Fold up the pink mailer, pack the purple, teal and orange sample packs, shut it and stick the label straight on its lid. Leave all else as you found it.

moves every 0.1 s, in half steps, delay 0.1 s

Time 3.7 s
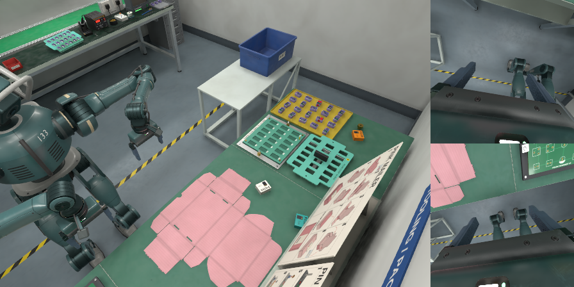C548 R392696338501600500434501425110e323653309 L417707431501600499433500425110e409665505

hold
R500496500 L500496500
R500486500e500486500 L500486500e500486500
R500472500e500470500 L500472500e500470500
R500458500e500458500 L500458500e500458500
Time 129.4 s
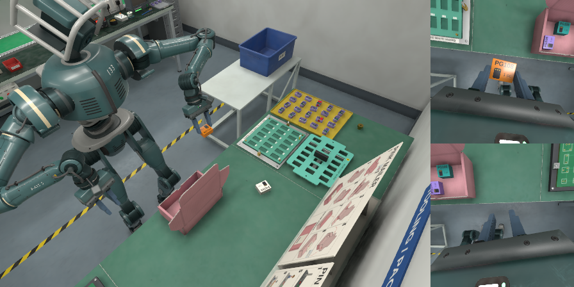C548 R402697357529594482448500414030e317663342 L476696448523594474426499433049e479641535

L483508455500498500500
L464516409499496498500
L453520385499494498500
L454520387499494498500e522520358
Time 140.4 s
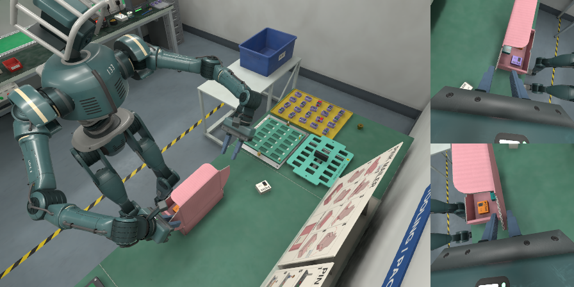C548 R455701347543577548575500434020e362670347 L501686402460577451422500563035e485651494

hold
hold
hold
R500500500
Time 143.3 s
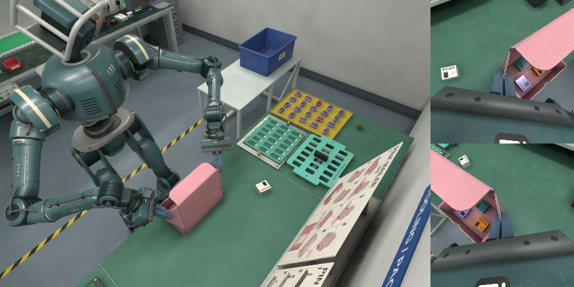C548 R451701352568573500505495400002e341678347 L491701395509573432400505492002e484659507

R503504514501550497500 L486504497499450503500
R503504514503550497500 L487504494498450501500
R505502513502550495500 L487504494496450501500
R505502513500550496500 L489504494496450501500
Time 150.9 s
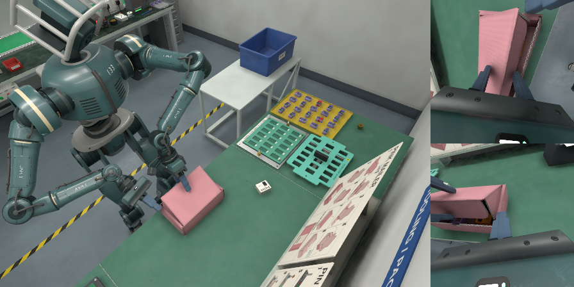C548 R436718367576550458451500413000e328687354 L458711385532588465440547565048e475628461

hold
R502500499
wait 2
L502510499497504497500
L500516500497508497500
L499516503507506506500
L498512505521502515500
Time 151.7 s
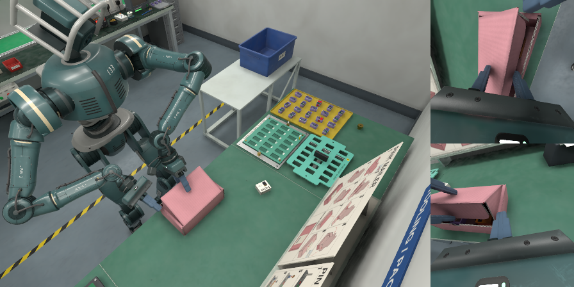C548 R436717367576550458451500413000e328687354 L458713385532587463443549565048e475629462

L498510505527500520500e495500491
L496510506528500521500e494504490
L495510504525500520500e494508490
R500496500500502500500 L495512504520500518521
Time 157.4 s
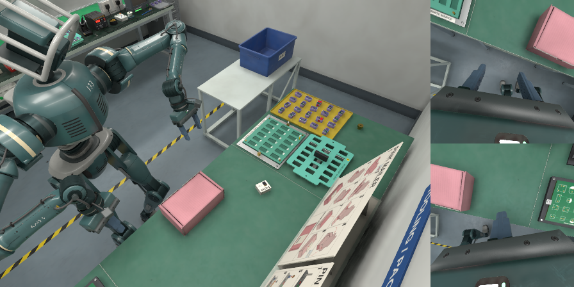C548 R414696338532594489469500405000e335661303 L465697443528594481444500417069e449628526

R514502471483484500530
R527504442467468502500
R534504427460462503500
R534504427460462501500
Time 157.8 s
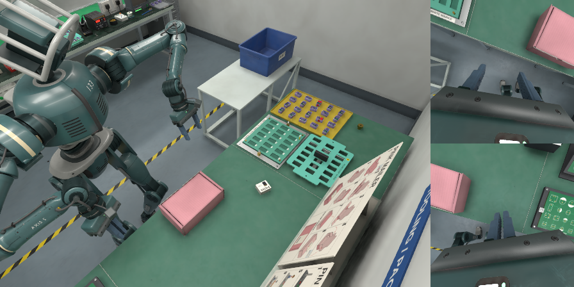C548 R416696332534592482479489403011e335661303 L465697443528594481444500417069e449628526

R534502429460462501500
R535502431460462501500
R535502431460462501500
R535502431460462501500
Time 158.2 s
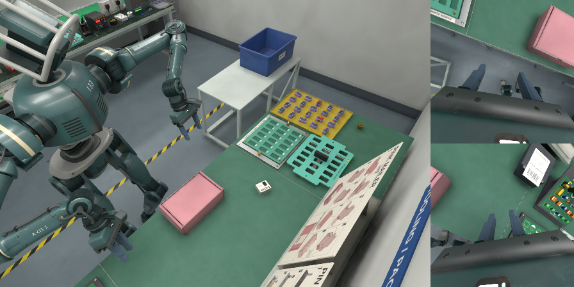C548 R424697317540585466506461408030e335659303 L465697443528594481444500417069e449628526

R535502431457462500500
R535502431457462500500
R534502433460462501500
R536502432460462501500
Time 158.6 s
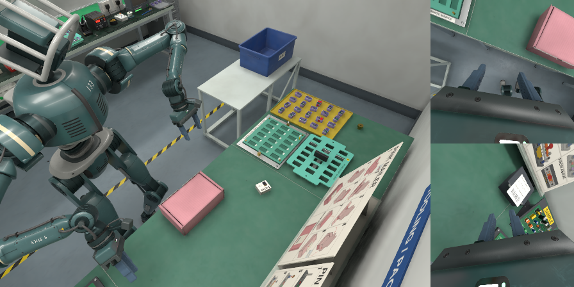C548 R432698303551573455529435429030e332658302 L465697443528594481444500417069e449628526

R537502434460462501500
R534502439462464502500
R520500462475476501500
R508498486
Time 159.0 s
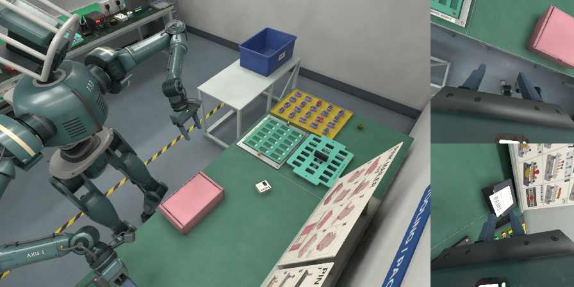C548 R440698288565558451546419464030e330657302 L465697443528594481444500417069e449628526

hold
hold
R506530493490502487500
R510560487480502471500
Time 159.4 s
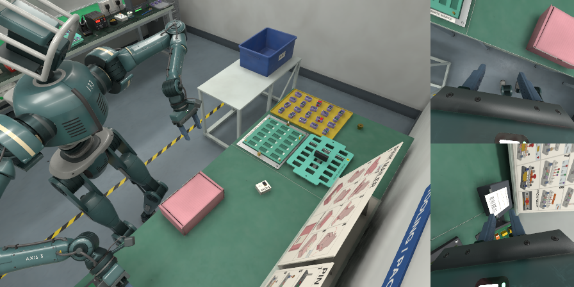C548 R440698288566557451546418466030e330657302 L465697443528594481444500417069e449628526

R512578487474502467500
R513568489475502469500e509566524
R516552487482500477500e517552521
R523536482488500485500
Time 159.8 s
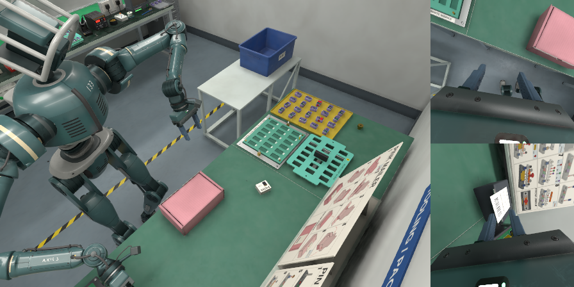C548 R443711285574534442527406479030e331669306 L465697443528594481444500417069e449628526

R529518476
R528512478499500498470
R519502484
hold
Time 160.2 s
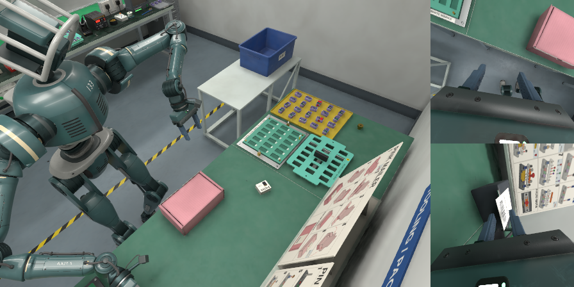C548 R448717280576526441521404484027e336675309 L465697443528594481444500417069e449628526

hold
hold
hold
R498506501498500501500
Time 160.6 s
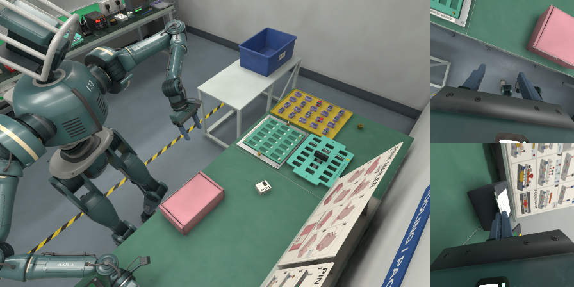C548 R449715280577525441520403484000e337675309 L465697443528594481444500417069e449628526

R497490503494500496500
R495472504489500489500
R492450507485500482500
R487438510483500479500
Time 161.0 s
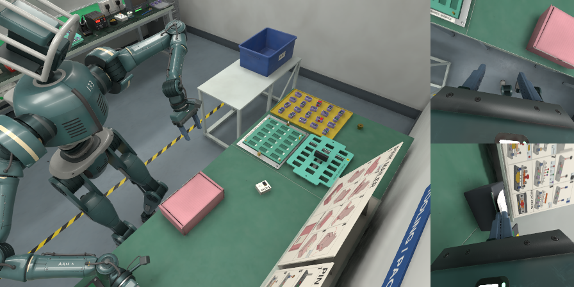C548 R449713280578520440515402488000e336676310 L465697443528594481444500417069e449628526

R485422512483500479500
R482420515487500484500
R487442510492500490500
hold
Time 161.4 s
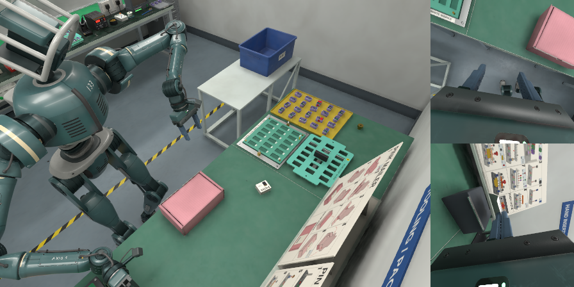C548 R446698282579502439501400499000e331674309 L465697443528594481444500417069e449628526

hold
hold
R505492545e509504501 L507494458503504501465
R509484589500502500500e517514506 L515488417504506505500
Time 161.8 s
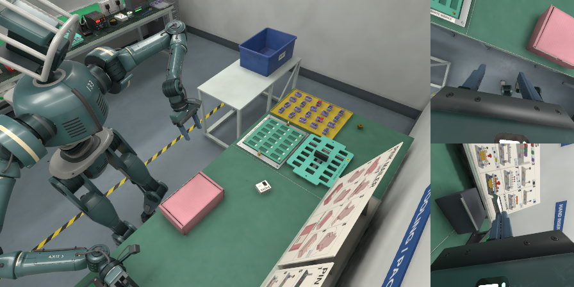C548 R445695283579500439500400500000e330673308 L465697443528594481444500417069e449628526

R510486610500504500500e527528513 L520484396505508507500
R510488608 L520484398505508507500
R509490610499502498500 L520484396504510505500
R510494608499502498500 L520484396504510505500
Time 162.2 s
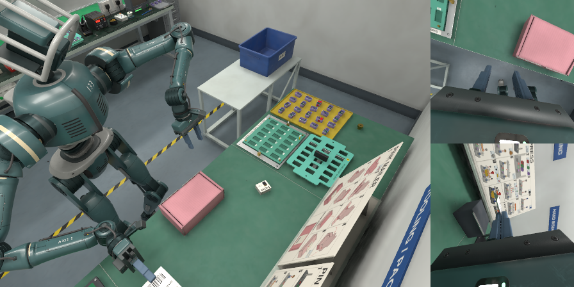C548 R447692303578500437500400500000e334678311 L469694424523596483440501420042e459622506

R510500608497502499500 L518484398504508505500
R509500612497502499500e552550544 L520484398504508505500e508492398
R510504608499504498500e554548550 L519484400502508506500e501496399
R510506608 L519484405502508506500e497502405
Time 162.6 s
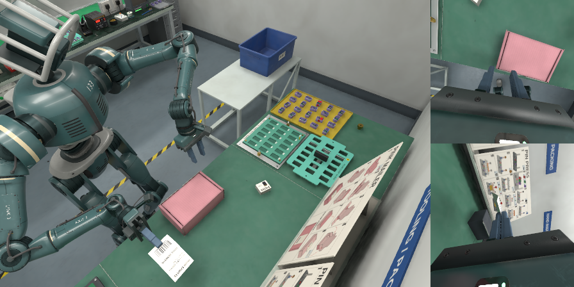C548 R448692326577499436499400501000e343689319 L473691402518597485435501424034e463621484

R510512608499502498500 L511490440501506504500
R508516609497502499500 L504496477
R508520609497502499500 L502500499
R509520606499502498500 L501500502499500498500
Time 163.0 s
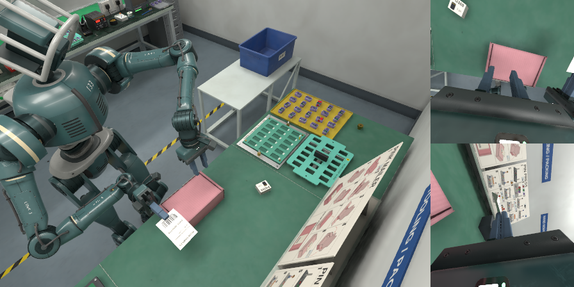C548 R450694349575498434498400501000e354699333 L475688389515598486431500427034e463621470

R509526606500502500500e546530581
R509530606500502500500e543524582
R510532603499502498500e538520586
R509530595499502498500e530514583
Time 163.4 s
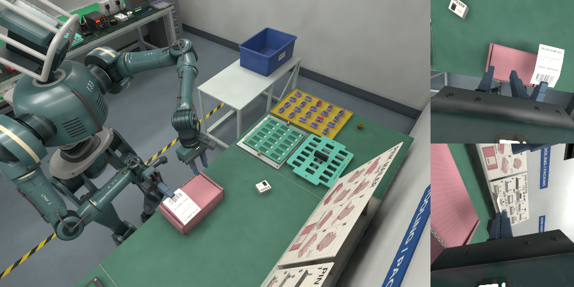C548 R451699371574497433498400502000e363706350 L475688389515598486431500427034e463621471

R505520562
hold
hold
hold
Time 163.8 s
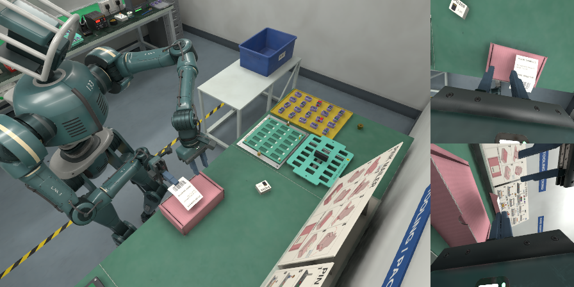C548 R452704385573496432497400503000e366708362 L476688389515598486431500427034e463621471

hold
R500500500
hold
R498502501
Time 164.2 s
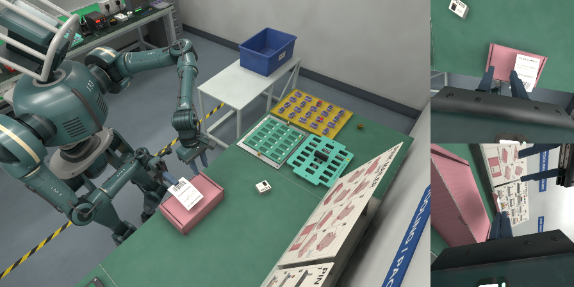C548 R452704384573496432497400502000e366708361 L476688389515598486431500427034e463621471

hold
hold
hold
R502516499500502500500 L494518472
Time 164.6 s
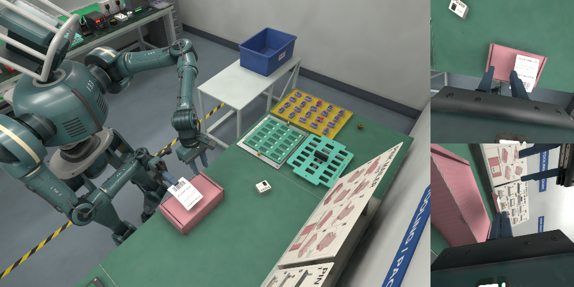C548 R452704385573496432497400502000e366708361 L475688389515598486431500427034e463621471

R504534499 L485536444499500498500
R504540499500502500500 L479546429497502497500
R504536499 L479544429
R503528501 L480542431497500497500e481524430
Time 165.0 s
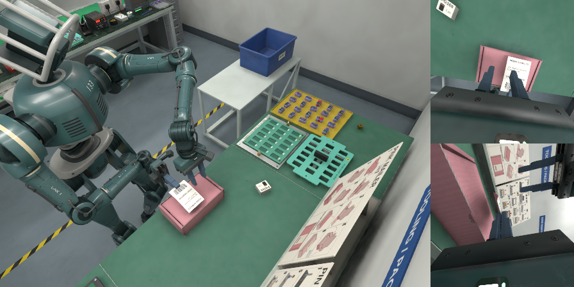C548 R452709384572496431497400503000e366708363 L473694380516598485431500427034e462625461

R500522500 L481544434497500497500
R499512498 L490556457
R500506500 L498566484
L505568496
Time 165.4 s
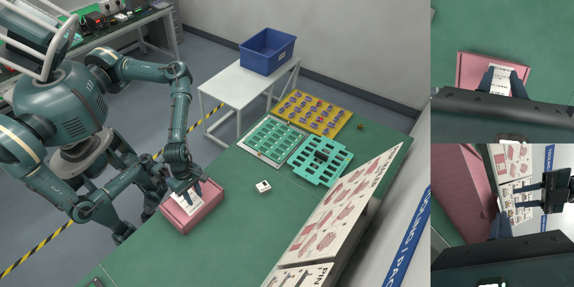C548 R453714384572496431497400503000e365709364 L470704367517597484431500428034e458631449

L504562499
L501546497e496524489
L500530500e496510491
L500516500e498504494
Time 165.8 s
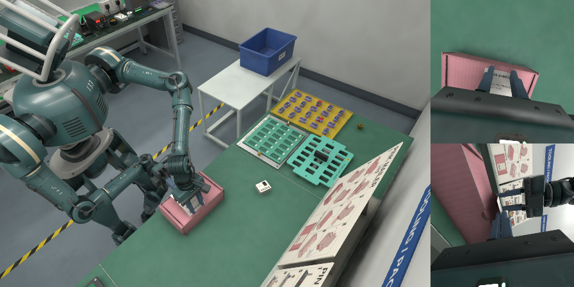C548 R453714384572496431497400503000e365709364 L470717367517597483431500428034e457639446

Le500506500
hold
hold
R499498503500502500514
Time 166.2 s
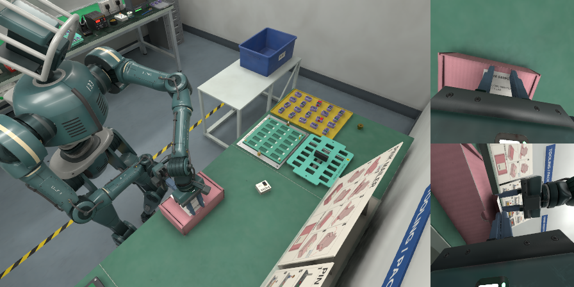C548 R453714384572496431497400502000e365709364 L470718366517597483431500428034e457639446

hold
hold
hold
R498500501
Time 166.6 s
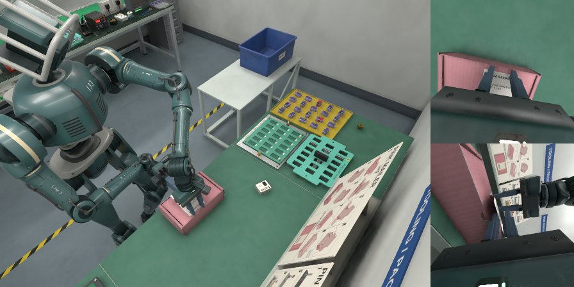C548 R453714384572496431497400502014e365709364 L470719367518597483431500428034e457640446

R487498511
R475496525
R463498538
R458504542501500502500
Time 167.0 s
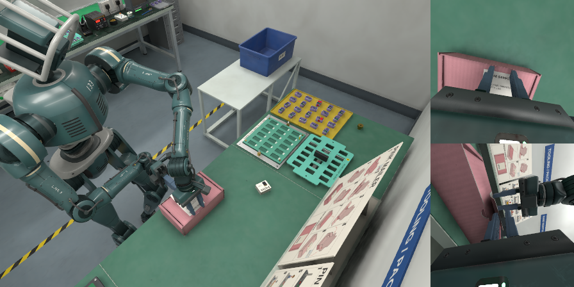C548 R450713387572496431497400502014e364709366 L470719367518597483431500428034e457640446

R470526527508500510500
R488548507517500517500
R505552492514500514500 L500504500
R512544487
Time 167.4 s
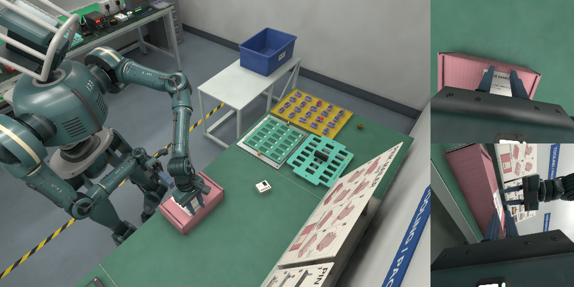C548 R444718392572505431504400497014e360711369 L470719367518597483431500428034e457640446

R515526483e496502501
R516510485e494504502
R509502490e494502502
hold
